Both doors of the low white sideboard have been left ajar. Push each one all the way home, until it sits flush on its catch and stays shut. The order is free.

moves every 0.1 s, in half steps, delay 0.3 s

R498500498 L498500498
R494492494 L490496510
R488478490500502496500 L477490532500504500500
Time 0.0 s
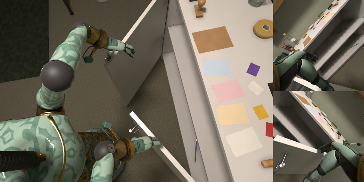C571 R495664254500600500599500516081t513490603i518589604m503590605e468598199 L473659338500600500401500484080t513510603i518411604m503410605e447593289

R474476479502504494500 L463484557500506498500
R457486467502504494500 L450484577502506498500
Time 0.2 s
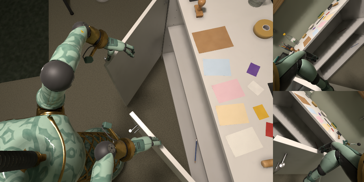C571 R495664254500600500599500516081t513490603i518589604m503590605e468598199 L473659338500600500401500484080t513510603i518411604m503410605e447593289

R455508465500506492500 L444492587502508498500
R463532473500506492500 L446504591502510496500
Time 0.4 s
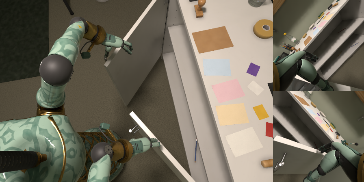C571 R493661253502600500599498515081t513490603i518589604m503590605e466596198 L470658343500600499401500486080t513510603i518411604m503410605e445592293

R480556484500506492500 L456524587502508492500
R498574496500506490500 L468546579502508490500
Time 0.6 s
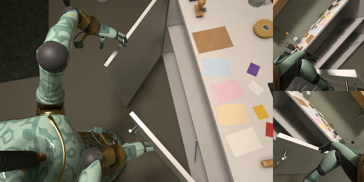C571 R488660249505600501599495513081t513490603i518589604m503590605e463594194 L464656352501600500401501489080t513510603i518411604m503410605e443592301

R510572504502504490500 L485566562504508490500
R516558508502500490500 L505584540504506488500
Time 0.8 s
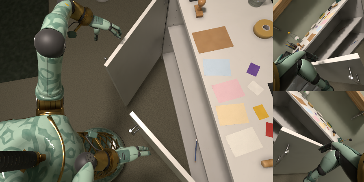C571 R485665247508600501599492511081t513490603i518589604m503590605e462593195 L458658362503600499400503493080t513510603i518411604m503410605e439594312

R520536510 L520580516504504488500e485546548
R522516514500500496500 L530560495502502490500
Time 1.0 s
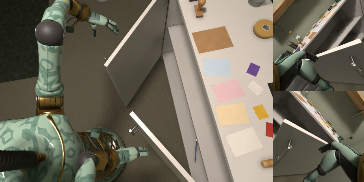C571 R486673247512599501599488509081t513490603i518589604m503590605e463594202 L455664371507600499400507496080t513510603i518411604m503410605e435598322

R524504517 L532532483
R524500519 L532512477502500498500
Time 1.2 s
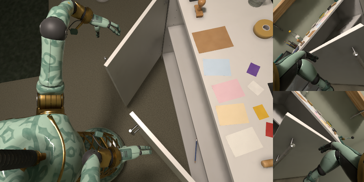C571 R488679248515599501598485509081t513490603i518589604m503590605e466597208 L457674375511599499401511498080t513510603i518411604m503410605e433604330

R526502521502498496500 L533502473502500496500
R533504525502498494500 L537500471500498496500
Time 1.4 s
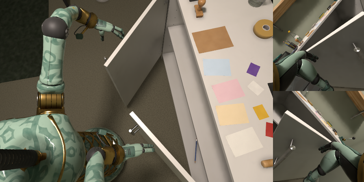C571 R491680250517599501598483509081t513490603i518589604m503590605e467599210 L461679374515599499401515499080t513510603i518411604m503410605e431608333

R541504529502498492500i501502499 L549502467500498494500
R549504531502498488500 L559504463500498490500i501497499
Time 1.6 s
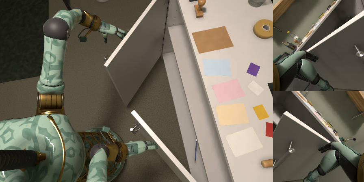C571 R494680253517599501598483509081t513490603i517588605m503590605e468600211 L464680372515599501401515499080t513510603i517413605m503410605e433607332

R553504533502498486500i501502499 L565504463500496488500i501496499
R555506533502498486500i501503499 L567504463500496486500
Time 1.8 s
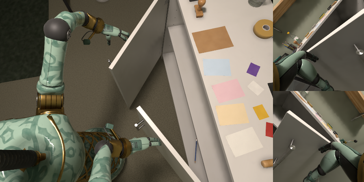C571 R498681256519598502598481509081t513490603i517588605m503590605e469602213 L469680369517599501401517498080t513510603i517413605m503410605e434606330

R555506529502496484500 L569504465500496484500i501497499e508506502
R555504527504496484500i500501500e526540511 L569504471500494484500i501498499e510512506
